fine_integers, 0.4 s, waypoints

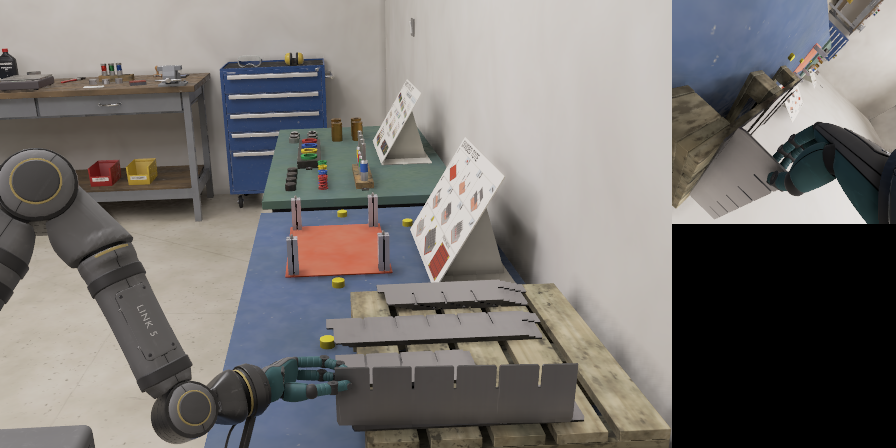R 520 158 952, 100 -2 -9, 2 100 0, 11, tips 12 27 105, 20 51 106, 6 51 105. Base. Camera 498 -654 1444, 2 95 -32, 100 -4 -3
51970,15844,95171,175,16633,-116,1137,1230,2732,10465,1973,5126,10575,559,5133,10545,0,0,0

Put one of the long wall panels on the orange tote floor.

54716,15667,95336,555,21739,-195,1143,1235,2714,10468,1977,5132,10574,558,5125,10546,-4,-19,1
